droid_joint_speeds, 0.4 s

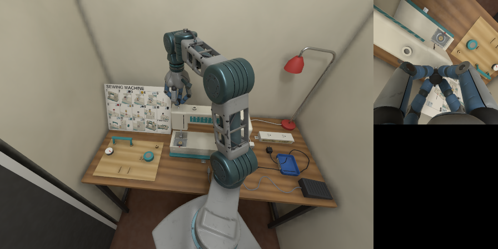R joints 46 -48 15 83 -2 82 -44, 569 -98 1056, 1 1 -100, 66 75 1, 21, tips 0 -19 158, 20 0 157, 0 21 158, -21 0 157. Torso joints 562. Base. Head -26 47. Camera 13 128 1533, 61 -30 -74, -44 -90 0

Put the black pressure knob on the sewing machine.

[0.00, 0.01, 0.03, 0.02, 0.00, -0.04, -0.01, 0.96, 0.000, 0.000, 0.000, 0.000, 0.000, 0.000, 0.000, 0.000, 0.000, 0.000, 0.000, 0.000, 0.000, 0.000, 0.000, 0.000, 0.00, 0.00]
